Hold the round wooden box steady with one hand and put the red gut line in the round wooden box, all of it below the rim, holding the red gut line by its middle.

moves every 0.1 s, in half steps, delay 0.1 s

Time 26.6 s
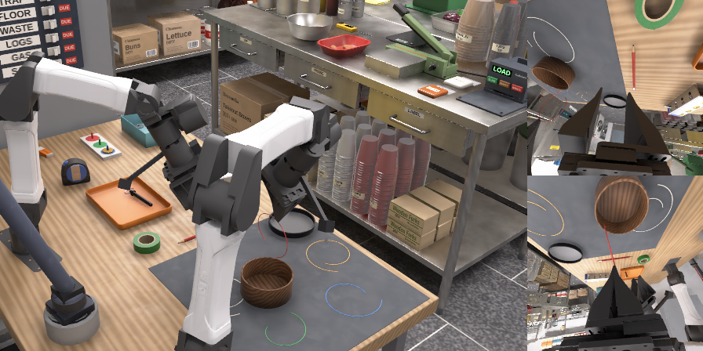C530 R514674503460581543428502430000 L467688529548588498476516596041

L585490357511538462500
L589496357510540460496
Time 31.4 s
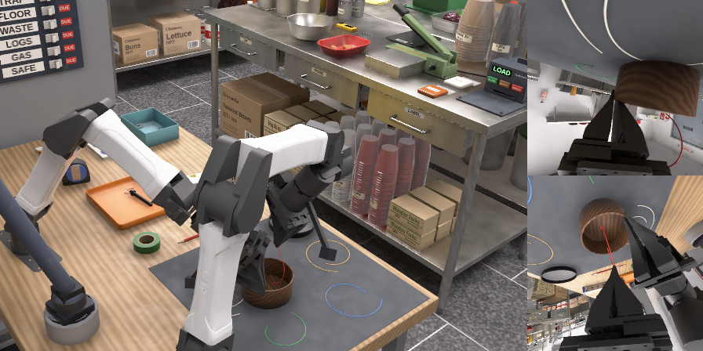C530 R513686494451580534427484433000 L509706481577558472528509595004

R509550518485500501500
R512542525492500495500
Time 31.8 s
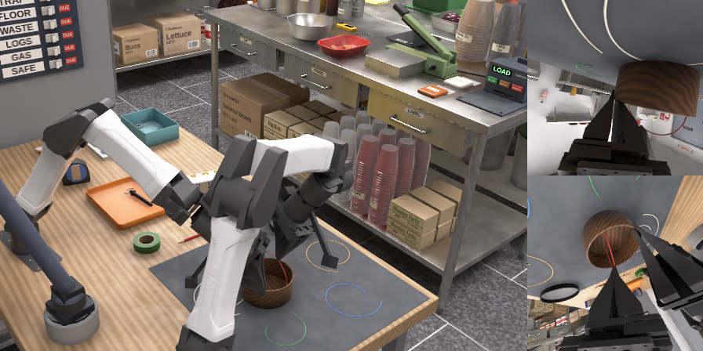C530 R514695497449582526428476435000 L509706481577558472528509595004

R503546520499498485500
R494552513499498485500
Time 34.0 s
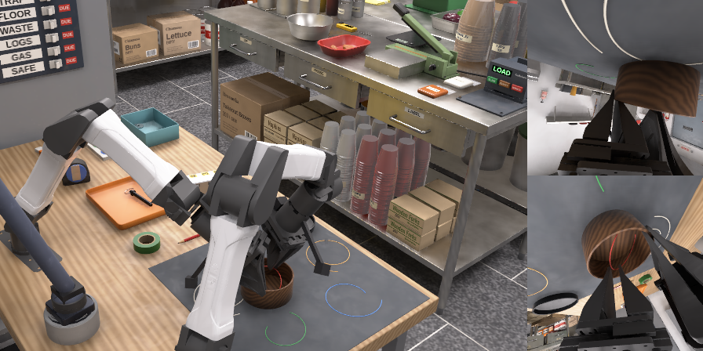C530 R512701499449582525428475435024 L509706481577558472528509595005

R567402492531502486510 L498502501
R567418492533502481500 L499484503
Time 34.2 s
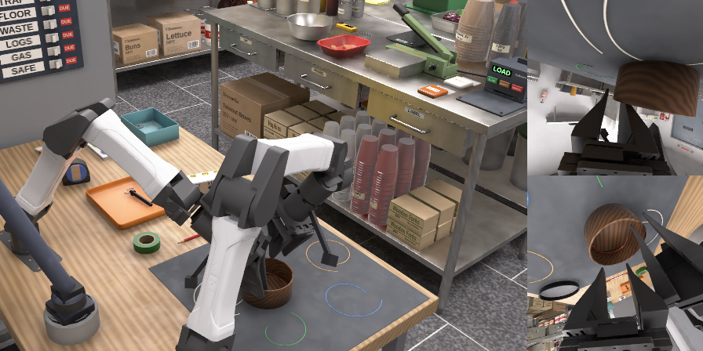C530 R516692498450581529428479434044 L509706481577558472528509595022

R554436495530502482500 L493464503499498503508
R531460497519500488500 L468432506498494507500
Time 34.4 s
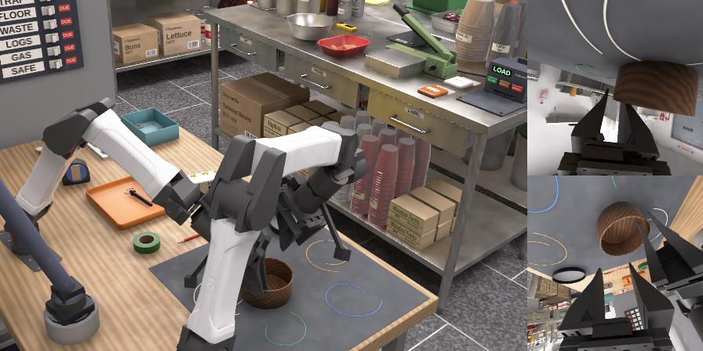C530 R522686497455581538426490433044 L509705481576558472528509595030

L435408510495488510511
R506488500 L404402513495482515500
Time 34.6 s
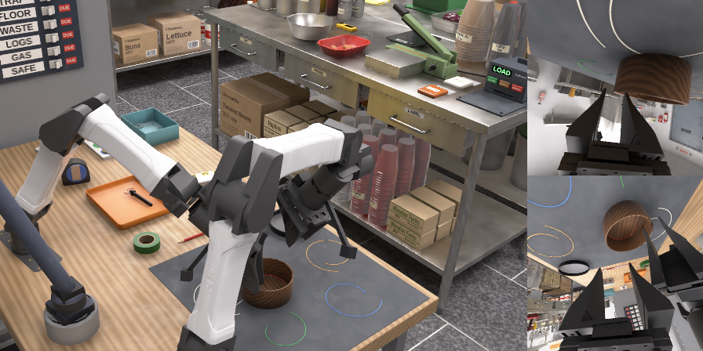C530 R524683497457580541426496433044 L505701481575561473526510596040

L385414512494480517504
L393442511496482519500
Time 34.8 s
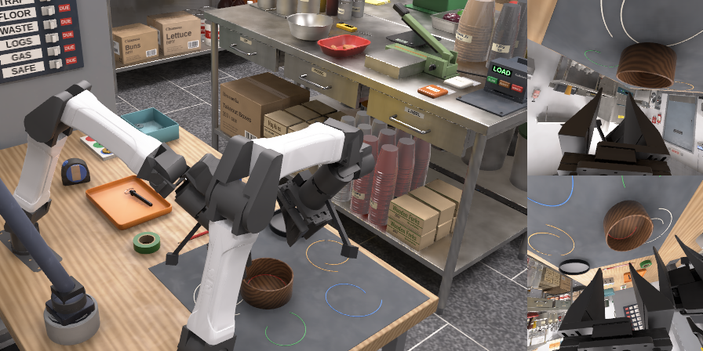C530 R525683496457580542426496432044 L497691482574563476521513597045

L414468511497486516500
L448488509
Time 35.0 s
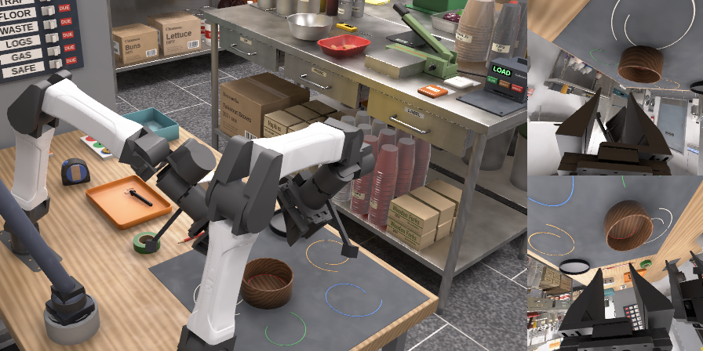C530 R525683497458580542426496432044 L489686483572566479515515598045

L472496504
hold
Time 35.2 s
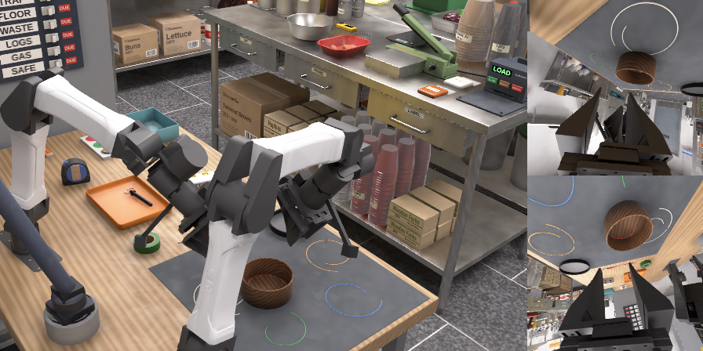C530 R525683497458580542426496432044 L485686484570568480512516598045

hold
hold
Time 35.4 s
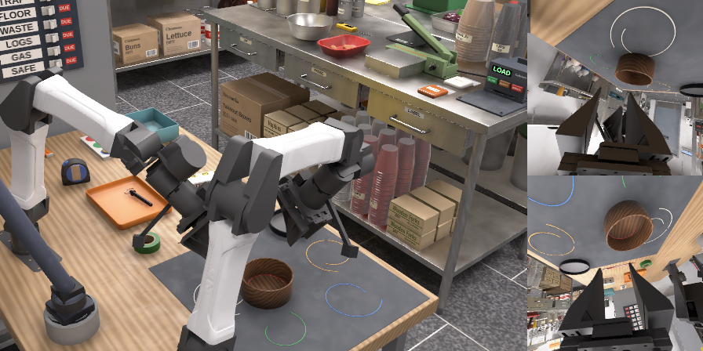C530 R525683497458580542426496432044 L484686484570569480512516598045

hold
hold
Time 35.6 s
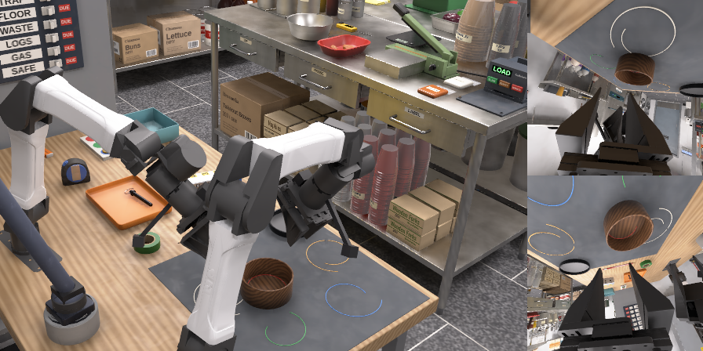C530 R525683497458580542426496432044 L484686484570569480512516598045

hold
hold
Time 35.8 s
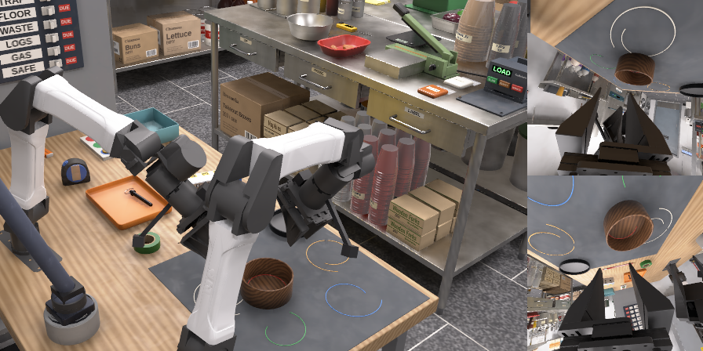C530 R525683497458580542426496432044 L484686484570569480512516598045

hold
hold
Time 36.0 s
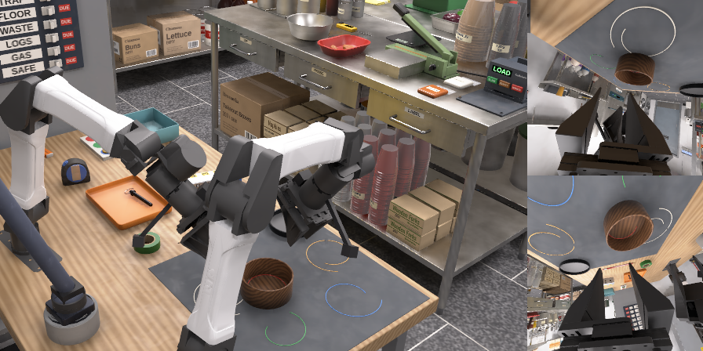C530 R525683497458580542426496432044 L484686484570569480512516598045

done
